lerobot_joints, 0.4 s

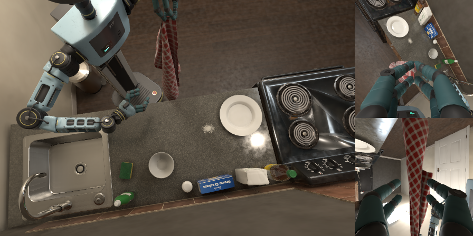R joints 91 83 -105 121 -21 45 0, 400 -132 1202, 8 95 -31, -100 9 0, 50, tips 19 -33 131, 19 33 131, -19 34 131, -19 -34 131. L joints 144 31 -83 79 -62 104 -17, 420 104 1562, 45 -22 -86, 18 -93 33, 0, tips 18 5 132, 19 -5 132, -19 -6 132, -19 7 133. Torso joints 857. Camera 740 -278 2153, -13 17 -98, 81 59 -1
{"right_j1.pos": 90.6, "right_j2.pos": 82.8, "right_j3.pos": -104.9, "right_j4.pos": 121.1, "right_j5.pos": -20.7, "right_j6.pos": 44.6, "right_j7.pos": 0.5, "right_grip.pos": 45, "right_thumb_x.pos": 18.8, "right_thumb_y.pos": -33.3, "right_thumb_z.pos": 131.3, "right_index_x.pos": 18.6, "right_index_y.pos": 33.2, "right_index_z.pos": 131.2, "right_middle_x.pos": -18.6, "right_middle_y.pos": 33.7, "right_middle_z.pos": 130.9, "right_ring_x.pos": -18.6, "right_ring_y.pos": -33.7, "right_ring_z.pos": 131.1, "left_j1.pos": 144.4, "left_j2.pos": 31.5, "left_j3.pos": -83.3, "left_j4.pos": 78.5, "left_j5.pos": -62.4, "left_j6.pos": 103.5, "left_j7.pos": -16.6, "left_grip.pos": 0, "left_thumb_x.pos": 18.2, "left_thumb_y.pos": 5.3, "left_thumb_z.pos": 132.3, "left_index_x.pos": 18.6, "left_index_y.pos": -5.2, "left_index_z.pos": 131.9, "left_middle_x.pos": -18.6, "left_middle_y.pos": -6.0, "left_middle_z.pos": 132.4, "left_ring_x.pos": -18.6, "left_ring_y.pos": 7.4, "left_ring_z.pos": 133.0, "t1.pos": 857.3}

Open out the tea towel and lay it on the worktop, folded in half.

{"right_j1.pos": 90.6, "right_j2.pos": 82.8, "right_j3.pos": -104.9, "right_j4.pos": 121.1, "right_j5.pos": -20.7, "right_j6.pos": 44.6, "right_j7.pos": 0.5, "right_grip.pos": 45, "right_thumb_x.pos": 18.8, "right_thumb_y.pos": -33.1, "right_thumb_z.pos": 131.2, "right_index_x.pos": 18.6, "right_index_y.pos": 33.4, "right_index_z.pos": 131.2, "right_middle_x.pos": -18.6, "right_middle_y.pos": 33.4, "right_middle_z.pos": 130.9, "right_ring_x.pos": -18.6, "right_ring_y.pos": -34.4, "right_ring_z.pos": 131.1, "left_j1.pos": 144.4, "left_j2.pos": 31.4, "left_j3.pos": -83.4, "left_j4.pos": 78.4, "left_j5.pos": -62.4, "left_j6.pos": 103.6, "left_j7.pos": -16.6, "left_grip.pos": 0, "left_thumb_x.pos": 18.6, "left_thumb_y.pos": -21.3, "left_thumb_z.pos": 115.5, "left_index_x.pos": 18.6, "left_index_y.pos": 31.8, "left_index_z.pos": 104.6, "left_middle_x.pos": -18.6, "left_middle_y.pos": 31.5, "left_middle_z.pos": 104.2, "left_ring_x.pos": -18.6, "left_ring_y.pos": -31.7, "left_ring_z.pos": 104.2, "t1.pos": 857.4}
